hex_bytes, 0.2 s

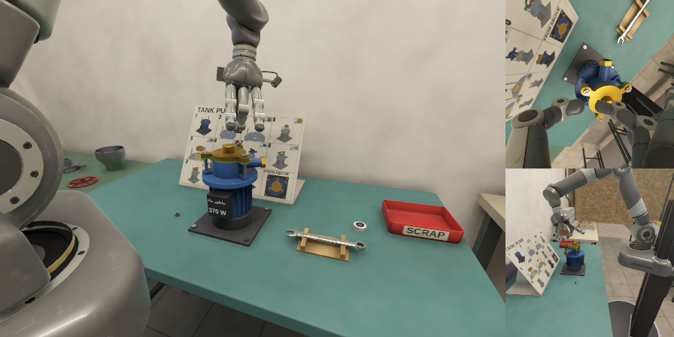R -40 137 623, -11 96 -24, 18 -22 -96, 16, tips 0 -21 158, 30 124 157, 0 18 161, -30 121 160. Camera 371, -1 36 93, 100 2 0

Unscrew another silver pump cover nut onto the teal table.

8177EF8567FB80A82EE4D800800800800800800800800800800800800
